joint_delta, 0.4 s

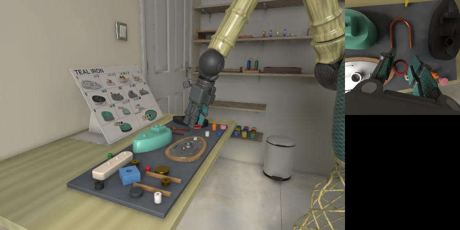R joints 152 -5 5 123 -36 -24 95, 654 -216 72, 18 -26 -95, -82 -57 -1, 39. Torso joints 510. Camera 830 581 306, -11 -96 -25, -99 12 0

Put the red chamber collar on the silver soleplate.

R496481568429540418512497 T499
